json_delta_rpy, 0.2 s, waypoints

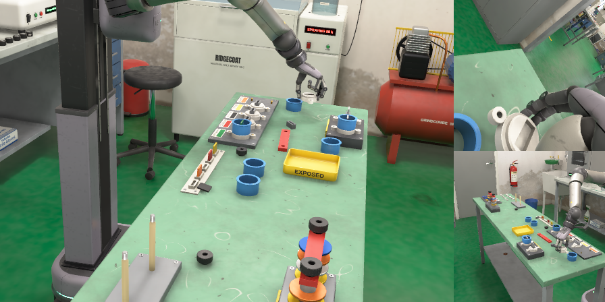R 606 21 62, 0 0 -100, 98 18 0, 43, tips 13 11 105, 20 67 106, 5 67 105, -8 34 49. Base. Camera 579 -1645 576, -12 91 -40, 99 16 6

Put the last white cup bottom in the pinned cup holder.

{"arm": {"position": {"x": -46.6, "y": 11.2, "z": 1.7}, "rotation": {"roll": 0.3, "pitch": 0.1, "yaw": 23.3}, "grip": 0.35, "thumb": {"thumb_x": 0.8, "thumb_y": 17.7, "thumb_z": -3.0}, "index": {"index_x": -0.6, "index_y": -9.2, "index_z": -1.0}, "middle": {"middle_x": -0.2, "middle_y": -10.4, "middle_z": -2.1}, "ring": {"ring_x": 0.0, "ring_y": 0.0, "ring_z": -0.1}}}
